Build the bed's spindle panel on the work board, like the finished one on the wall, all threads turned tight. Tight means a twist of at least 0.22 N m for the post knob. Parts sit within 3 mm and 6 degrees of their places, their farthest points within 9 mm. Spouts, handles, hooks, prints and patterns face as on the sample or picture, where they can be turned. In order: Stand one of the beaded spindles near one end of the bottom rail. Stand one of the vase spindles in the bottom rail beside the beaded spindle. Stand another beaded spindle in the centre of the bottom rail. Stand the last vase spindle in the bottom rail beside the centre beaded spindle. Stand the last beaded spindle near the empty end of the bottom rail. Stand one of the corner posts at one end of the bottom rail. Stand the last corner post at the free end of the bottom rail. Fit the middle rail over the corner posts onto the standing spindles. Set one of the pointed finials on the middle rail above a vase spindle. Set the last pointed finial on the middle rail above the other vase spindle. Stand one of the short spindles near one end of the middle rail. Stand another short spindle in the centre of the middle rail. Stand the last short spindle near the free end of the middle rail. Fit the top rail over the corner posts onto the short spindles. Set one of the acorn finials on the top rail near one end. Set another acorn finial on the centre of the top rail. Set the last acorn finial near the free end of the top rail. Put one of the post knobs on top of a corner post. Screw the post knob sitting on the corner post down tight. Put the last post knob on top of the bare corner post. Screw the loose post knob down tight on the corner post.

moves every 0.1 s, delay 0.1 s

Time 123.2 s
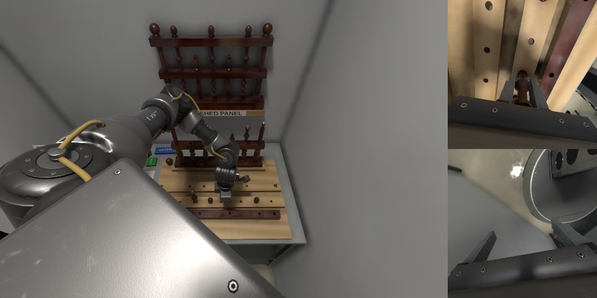C551 R550752175499600502423498564110e557629136 L502695338500600500500500400026e461587364 E539550

L500473503
L498459510
L496453518e488462511
L494452528
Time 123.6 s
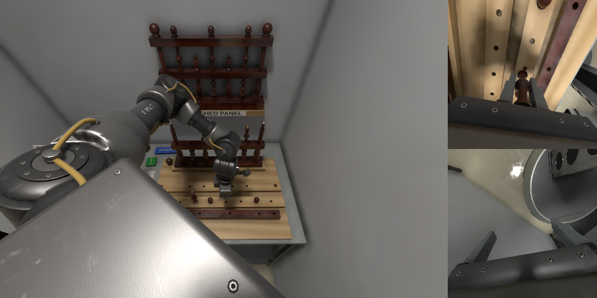C551 R550752175499600502423498564110e557629136 L501681342501600500500500400026e457576367 E539550

L493457536500500501500
L491461542
L491464544
L491465544
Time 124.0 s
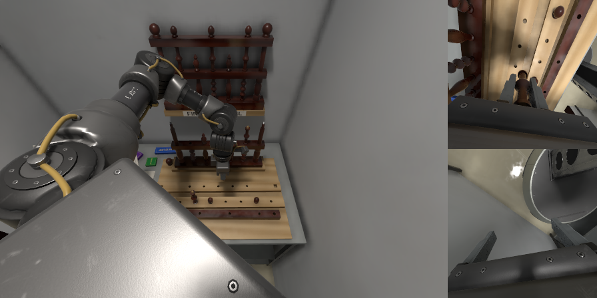C551 R550752175499600502423498564110e557629136 L498665357500600500500500400025e448563370 E539550

L491465544
L491465545
L491467545e489476499
L493474548
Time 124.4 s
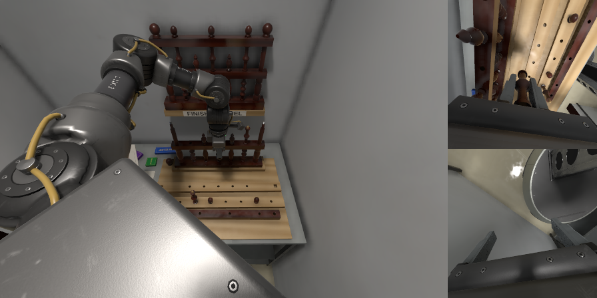C551 R550752175499600502423498564110e557629136 L494651375500600500500500400025e441554370 E539550

L495483550
L498496542
L500504530
L500506515
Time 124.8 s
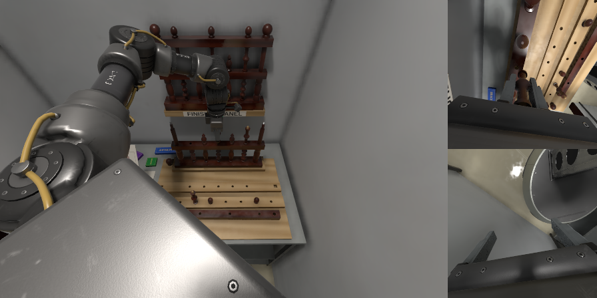C551 R550752175499600502423498564110e557630136 L493648392500600499500499400025e443552370 E539550

hold
hold
hold
L500500500
